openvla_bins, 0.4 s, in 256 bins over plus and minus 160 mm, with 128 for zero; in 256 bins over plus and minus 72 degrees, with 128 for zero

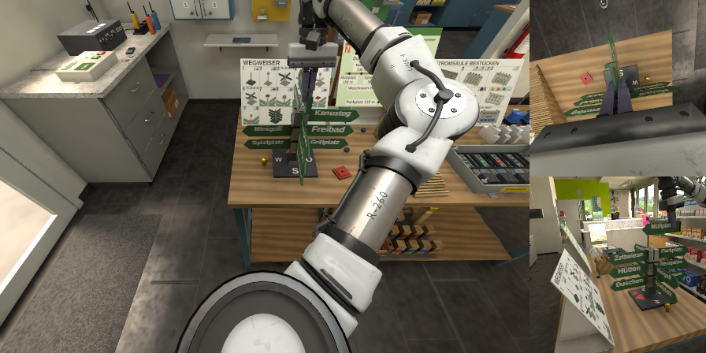R 114 -216 563, 1 79 61, -100 3 -2, 3. Base. Camera 1463, 0 -65 -76

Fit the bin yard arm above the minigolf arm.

128 128 128 128 128 128 1 117 157 128
